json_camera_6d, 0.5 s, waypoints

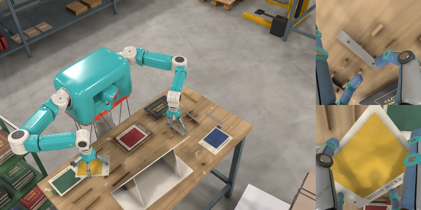R -346 313 1657, 5 72 69, -5 -69 72, 124, tips 0 -69 124, 86 0 117, 0 68 124, -81 0 119. L 95 107 1902, 3 70 71, -72 51 -47, 33, tips 0 23 112, 95 0 110, 0 -23 111, -90 0 114. Base. Camera 1494, -4 -71 -71
{"right": {"position": [-0.346, 0.313, 1.657], "rotation": [-0.998, 0.069, -0.005, -0.051, -0.692, 0.720], "gripper": 0.124, "thumb": [0.000, -0.069, 0.124], "index": [0.086, 0.000, 0.117], "middle": [0.000, 0.068, 0.124], "ring": [-0.081, 0.000, 0.119]}, "left": {"position": [0.095, 0.107, 1.902], "rotation": [0.697, 0.493, -0.521, -0.717, 0.514, -0.472], "gripper": 0.033, "thumb": [0.000, 0.023, 0.112], "index": [0.095, 0.000, 0.110], "middle": [0.000, -0.023, 0.111], "ring": [-0.090, 0.000, 0.114]}, "base": [0.000, 0.000, 0.000]}

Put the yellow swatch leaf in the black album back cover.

{"right": {"position": [-0.230, 0.203, 1.779], "rotation": [-0.854, 0.398, -0.336, -0.518, -0.579, 0.630], "gripper": 0.109, "thumb": [0.000, -0.040, 0.127], "index": [0.086, 0.000, 0.117], "middle": [0.000, 0.025, 0.125], "ring": [-0.076, 0.000, 0.121]}, "left": {"position": [0.111, 0.108, 1.902], "rotation": [0.692, 0.493, -0.528, -0.721, 0.510, -0.469], "gripper": 0.033, "thumb": [0.000, 0.023, 0.112], "index": [0.096, 0.000, 0.108], "middle": [0.000, -0.024, 0.111], "ring": [-0.097, 0.000, 0.108]}, "base": [0.000, 0.000, 0.000]}
